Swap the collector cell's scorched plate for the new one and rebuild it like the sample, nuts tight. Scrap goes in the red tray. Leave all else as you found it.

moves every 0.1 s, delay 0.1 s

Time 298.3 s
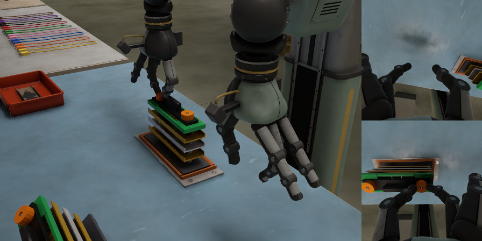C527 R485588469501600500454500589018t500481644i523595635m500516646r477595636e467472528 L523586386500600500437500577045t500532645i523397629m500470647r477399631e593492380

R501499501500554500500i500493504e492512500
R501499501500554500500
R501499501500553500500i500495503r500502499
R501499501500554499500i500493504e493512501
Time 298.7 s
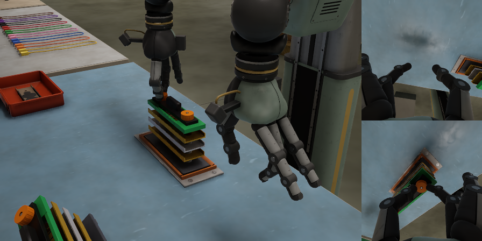C527 R485588469500600500532500595018t500481644i523587640m500517646r477584643e462477529 L523586386500600500437500577045t500532645i523397629m500470647r477399631e593491380

R501499501500554499500
R501499501500554500500
R501499501500551500500
R500499501500532500500i500498501
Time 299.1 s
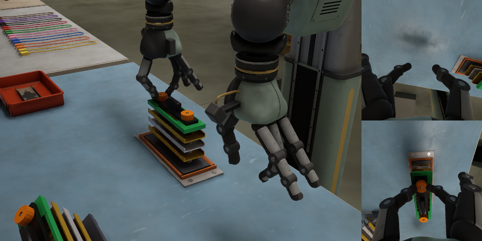C527 R485588468500600500591500542018t500481644i523581644m500516646r477589640e459482530 L523586386500600500437500577045t500532645i523397629m500470647r477399631e593491380

hold
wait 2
Rt500511496m500482493
Rt500499500m500499500
R501499501500500499500m500501500
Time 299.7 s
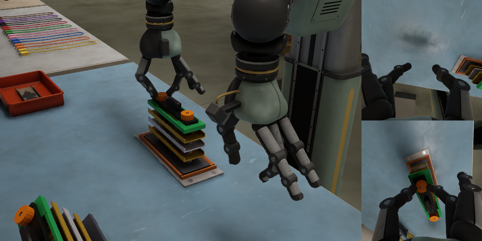C527 R485588468500600500597500526018t500481644i523580645m500517646r477589640e458484530 L523586386500600500437500577045t500532645i523397629m500470647r477399631e593491380

hold
Rt500499500
R500498501m500500499
R501488502t500495500i500502499m500504500r500501499e504491501
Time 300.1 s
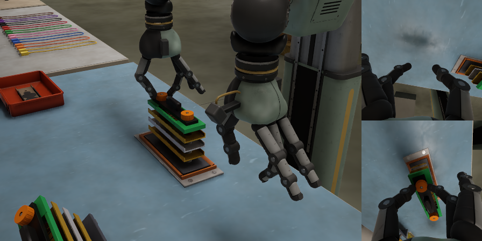C527 R485588468500600500597500526023t500479644i523580645m500519647r477589640e458485530 L523586386500600500437500577045t500532645i523397629m500470647r477399631e593491380

R500477503t500490500i500512493m500511499r500507495
R496471509t500489500i500514492m500512500r500509493
R490471517500501500500t500493500i500513491m500508500r500508494
R482479529500502500500i500511492r500504497
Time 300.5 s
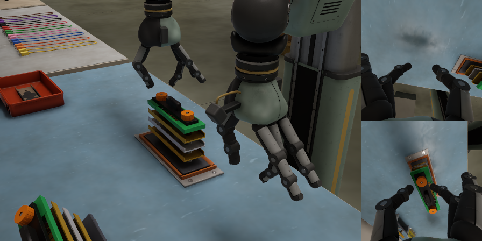C527 R484580470500600500597500526038t500471644i523589640m500527646r477592638e459479534 L523586386500600500437500577045t500532645i523397629m500470647r477399631e593491380

R475490541500503500500i500509493r500504497
R470495547500503500500i500507494r500504497e490497549
R470496548500503500500r500504496
R471495548501504500500r500504496
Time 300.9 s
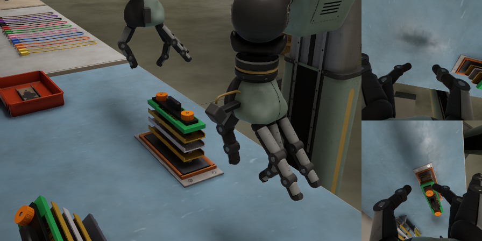C527 R474574485500600500598500522045t500468644i523601631m500530647r477596635e455476553 L523586386500600500437500577045t500532645i523397629m500470647r477399631e593491380

R473495545501504501500i500504496
R478496536i500504496r500503497
R485498525500501500500e502501525
R493499513
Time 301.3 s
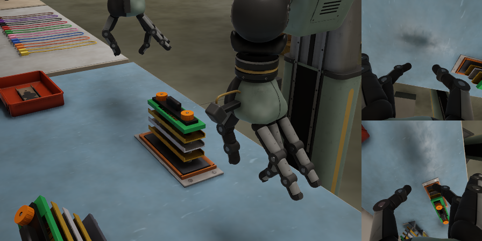C527 R463572503500600500599500517045t500468644i523599632m500530647r477596635e454477574 L523586386500600500437500577045t500532645i523397629m500470647r477399631e593491380

hold
Rr500505496
hold
hold
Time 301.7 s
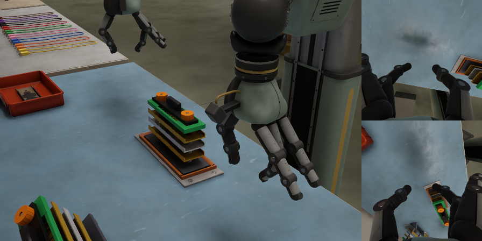C527 R461572507500600500599500517045t500468644i523599632m500530647r477595635e454477577 L523586386500600500437500577045t500532645i523397629m500470647r477399631e593491380

Rr500504496
Rr500504496
hold
Rr500503498
hold
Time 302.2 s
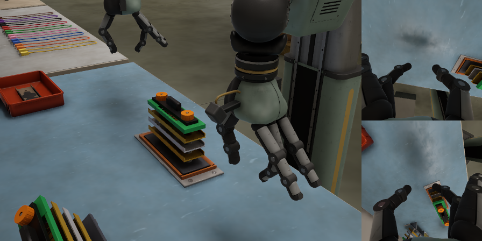C527 R461572506500600500599500517045t500468644i523599632m500530647r477599632e454477577 L523586386500600500437500577045t500532645i523397629m500470647r477399631e593491380

Rr500504496
Rr500502498
hold
hold
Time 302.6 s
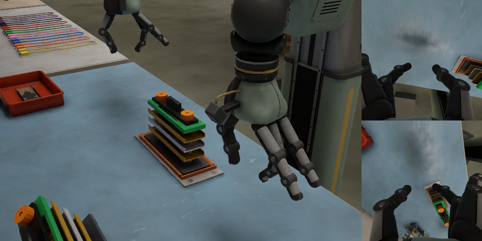C527 R461572506500600500599500517045t500468644i523599632m500530647r477602629e454477577 L523586386500600500437500577045t500532645i523397629m500470647r477399631e593491380

hold
hold
hold
hold
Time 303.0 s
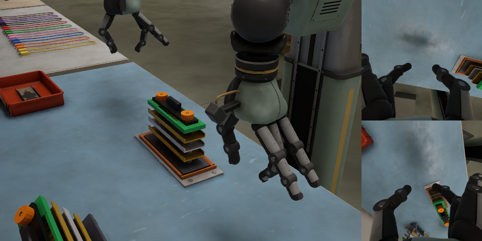C527 R461572506500600500599500517045t500468644i523599632m500530647r477602629e454477577 L523586386500600500437500577045t500532645i523397629m500470647r477399631e593491380

done
